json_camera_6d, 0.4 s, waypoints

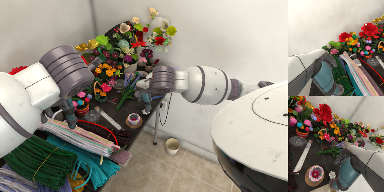R 1 35 936, -2 73 69, -37 -64 67, 56, tips 22 20 153, 30 96 154, 6 96 154. L -255 69 605, -1 73 68, 92 28 -28, 71, tips 21 -12 153, 30 -103 155, 5 -103 155. Camera 750, 1 -73 -68
{"right": {"position": [0.001, 0.035, 0.936], "rotation": [-0.927, 0.243, -0.284, -0.374, -0.641, 0.670], "gripper": 0.056, "thumb": [0.022, 0.020, 0.153], "index": [0.030, 0.096, 0.154], "middle": [0.006, 0.096, 0.154]}, "left": {"position": [-0.255, 0.069, 0.605], "rotation": [0.392, -0.626, 0.674, 0.920, 0.276, -0.279], "gripper": 0.071, "thumb": [0.021, -0.012, 0.153], "index": [0.030, -0.103, 0.155], "middle": [0.005, -0.103, 0.155]}}

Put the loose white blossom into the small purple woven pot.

{"right": {"position": [0.015, 0.034, 0.950], "rotation": [-0.928, 0.243, -0.283, -0.373, -0.641, 0.671], "gripper": 0.050, "thumb": [0.022, 0.023, 0.153], "index": [0.030, 0.093, 0.154], "middle": [0.005, 0.094, 0.154]}, "left": {"position": [-0.255, 0.068, 0.605], "rotation": [0.393, -0.625, 0.675, 0.920, 0.276, -0.279], "gripper": 0.071, "thumb": [0.022, -0.012, 0.153], "index": [0.030, -0.103, 0.155], "middle": [0.005, -0.104, 0.154]}}
